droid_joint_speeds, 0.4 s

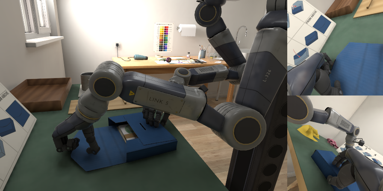R joints 28 -32 -42 111 45 -40 -74, 346 80 35, 37 43 -82, 54 62 57, 35, tips 17 20 125, 21 70 125, 4 70 125, -13 65 122, -28 67 109. L joints 15 30 -22 77 21 -74 -18, 576 159 5, -6 3 -100, -90 43 6, 30, tips 16 -17 106, 15 -82 109, 6 -44 74, -10 -40 66, -21 -39 59. Torso joints 568. Base. Camera 476 591 317, -15 -93 -33, -99 15 2

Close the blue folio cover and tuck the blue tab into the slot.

[0.00, 0.00, 0.00, 0.00, 0.00, 0.00, 0.00, 0.66, 0.000, 0.000, 0.000, 0.000, 0.000, 0.000, 0.000, 0.000, 0.000, 0.000, 0.000, 0.000, 0.000, 0.000, 0.000, 0.02, 0.08, -0.02, 0.25, 0.01, -0.30, 0.12, 0.74, 0.000, 0.000, 0.000, 0.002, 0.010, -0.004, 0.000, 0.000, 0.000, 0.000, 0.000, 0.000, 0.000, 0.000, 0.000, 0.000, 0.000, 0.000, 0.000]
